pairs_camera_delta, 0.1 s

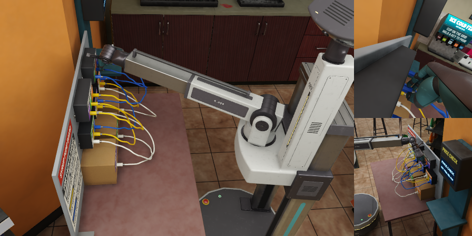R -405 -267 1705, -34 61 72, -2 -77 64, 8, tips 14 34 123, 26 57 122, 6 58 124, -8 29 66, -17 31 58. Base. Camera 2095, 6 -74 -66

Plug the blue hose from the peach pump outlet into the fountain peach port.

position x=+0 y=+1 z=+0 rotation rx=-0.1 ry=+0.0 rz=-0.2 grip=-8 thumb thumb_x=+4 thumb_y=+22 thumb_z=-9 index index_x=-4 index_y=-10 index_z=-3 middle middle_x=-1 middle_y=-13 middle_z=-6 ring ring_x=+0 ring_y=+1 ring_z=+0 little little_x=+0 little_y=+0 little_z=+2 | base forward=+0 left=+0 turn_left=+0.0
